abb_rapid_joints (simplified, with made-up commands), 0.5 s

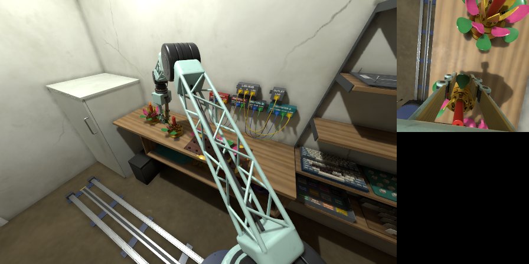R joints -6 55 59 2 64 -35, 1039 121 107, 2 4 -100, 65 -76 -1, 41. Torso joints 18. Base. Head -20 37. Camera 62 181 682, 75 -27 -60, -34 -94 0
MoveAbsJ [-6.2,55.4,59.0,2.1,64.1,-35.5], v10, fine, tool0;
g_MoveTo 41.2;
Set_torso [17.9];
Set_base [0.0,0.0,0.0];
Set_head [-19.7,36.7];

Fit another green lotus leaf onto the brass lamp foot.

MoveAbsJ [-6.2,55.4,59.4,2.1,63.6,-35.5], v10, fine, tool0;
g_MoveTo 38.8;
Set_base [-0.1,0.1,0.0];
